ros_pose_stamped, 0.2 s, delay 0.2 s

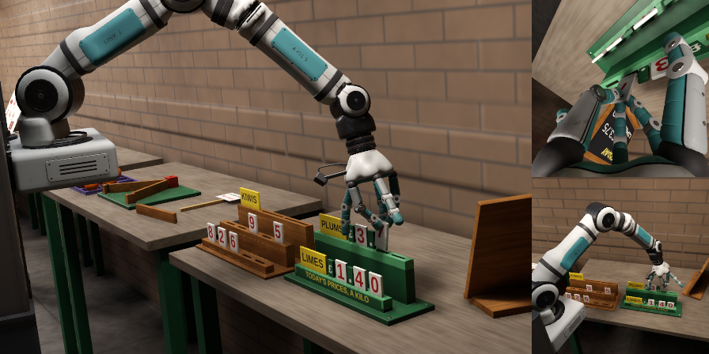R 652 -299 166, 8 -28 -96, 98 19 2, 2, tips 0 -9 146, 90 -30 145, 6 7 147, -6 7 147, -97 -32 142. Base. Camera -36 -1619 585, 32 93 -20, 94 -34 -9
pose: {position: {x: 0.6523, y: -0.2990, z: 0.1658}, orientation: {x: 0.630, y: 0.762, z: -0.085, w: 0.121}}
gripper: {position: 0.0021}
thumb: {thumb_x: 0.0000, thumb_y: -0.0086, thumb_z: 0.1460}
index: {index_x: 0.0897, index_y: -0.0295, index_z: 0.1445}
middle: {middle_x: 0.0059, middle_y: 0.0073, middle_z: 0.1470}
ring: {ring_x: -0.0057, ring_y: 0.0072, ring_z: 0.1469}
little: {little_x: -0.0966, little_y: -0.0317, little_z: 0.1422}
base: {forward: 0.0000, left: 0.0000, turn_left: 0.000}

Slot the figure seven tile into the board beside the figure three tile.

pose: {position: {x: 0.6528, y: -0.2969, z: 0.1651}, orientation: {x: 0.626, y: 0.764, z: -0.088, w: 0.126}}
gripper: {position: 0.0098}
thumb: {thumb_x: 0.0000, thumb_y: 0.0129, thumb_z: 0.1301}
index: {index_x: 0.0894, index_y: -0.0294, index_z: 0.1447}
middle: {middle_x: -0.0076, middle_y: -0.0104, middle_z: 0.1315}
ring: {ring_x: 0.0081, ring_y: -0.0108, ring_z: 0.1312}
little: {little_x: -0.0995, little_y: -0.0327, little_z: 0.1400}
base: {forward: -0.0001, left: -0.0003, turn_left: 0.000}
